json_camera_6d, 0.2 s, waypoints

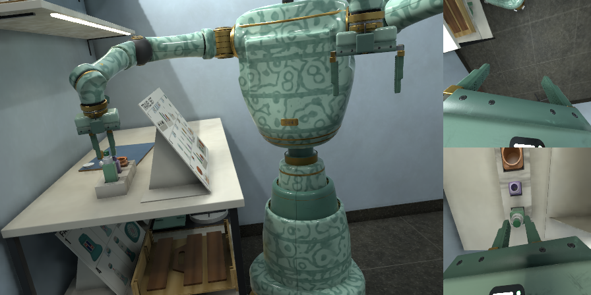R -335 13 975, 7 89 44, 97 -17 19, 30. L 309 -127 723, 12 95 28, 91 1 -42, 110. Base. Camera 369, -11 -95 -28
{"right": {"position": [-0.335, 0.013, 0.975], "rotation": [-0.248, -0.412, 0.877, 0.966, -0.173, 0.192], "gripper": 0.030}, "left": {"position": [0.309, -0.127, 0.723], "rotation": [0.401, -0.300, 0.865, 0.909, 0.012, -0.417], "gripper": 0.110}, "base": [0.000, 0.000, 0.000]}

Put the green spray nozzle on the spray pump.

{"right": {"position": [-0.335, 0.013, 0.975], "rotation": [-0.252, -0.410, 0.877, 0.965, -0.174, 0.196], "gripper": 0.030}, "left": {"position": [0.309, -0.128, 0.722], "rotation": [0.401, -0.300, 0.866, 0.909, 0.012, -0.417], "gripper": 0.110}, "base": [0.000, 0.000, 0.000]}
